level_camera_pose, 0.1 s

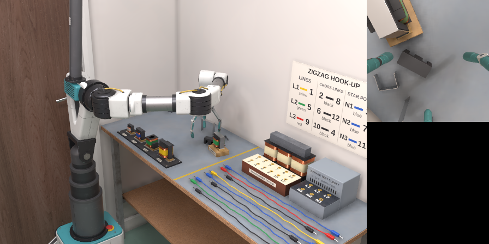R 114 979 2005, 0 100 0, -88 0 48, 138, tips 0 -75 200, 66 38 200, -66 38 200. Base. Camera 1837, 0 42 91, 100 0 0
R529745751500600500412500548138t500500500i500500500m500500500 B500500500

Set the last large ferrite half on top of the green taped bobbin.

R529745751500600500412500548125i491495501m509495501
